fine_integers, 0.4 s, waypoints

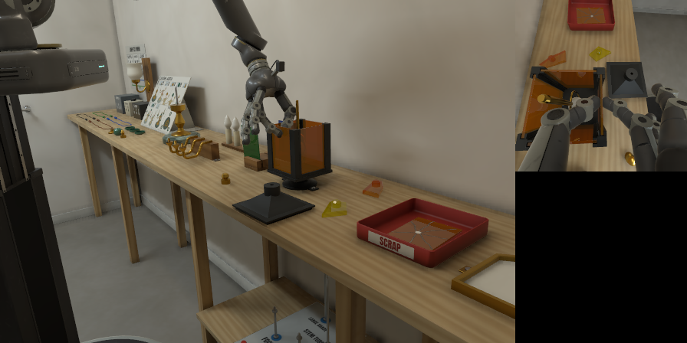R 578 209 170, 28 -50 -82, -85 -53 4, 0, tips 0 -13 175, 30 94 176, 0 10 178, -30 95 176. Base. Camera 565 -871 382, -5 96 -29, 100 3 -6
57835,20934,16992,23920,-13046,7259,0,0,-1295,17525,3034,9435,17591,0,1000,17800,-3034,9531,17582,0,0,0

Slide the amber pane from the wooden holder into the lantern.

57834,20925,16934,23943,-13041,7267,1439,0,-2145,17534,3034,10836,16890,0,1868,17811,-3034,11003,16781,-1,2,0
